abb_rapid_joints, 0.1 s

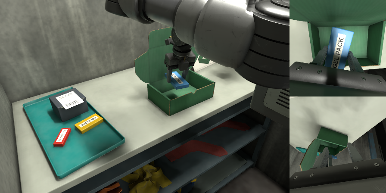R joints 91 44 -100 92 -55 30 18, 543 -205 156, -10 61 -79, -82 -50 -28, 55. L joints 98 12 -107 105 -70 -11 -12, 525 72 121, 25 -6 -97, -24 -97 0, 58. Torso joints 790. Base. Camera -79 560 523, 74 -40 -54, -50 -86 -4
T_ROB_R: MoveAbsJ [91.3,44.3,-99.9,91.8,-55.2,29.7,18.1], vmax, fine, tool0;
T_ROB_R: g_MoveTo 55.1;
T_ROB_L: MoveAbsJ [97.5,12.3,-107.0,105.5,-70.4,-11.5,-11.7], vmax, fine, tool0;
T_ROB_L: g_MoveTo 57.7;
Set_torso [789.9];
Set_base [0.0,0.0,0.0];

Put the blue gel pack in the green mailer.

T_ROB_R: MoveAbsJ [91.4,44.5,-99.8,91.9,-55.3,29.8,18.2], vmax, fine, tool0;
T_ROB_L: MoveAbsJ [99.2,2.0,-109.1,96.7,-69.9,-8.0,-0.6], vmax, fine, tool0;
T_ROB_L: g_MoveTo 54.8;
Set_torso [788.2];
Set_base [-0.1,0.0,0.0];
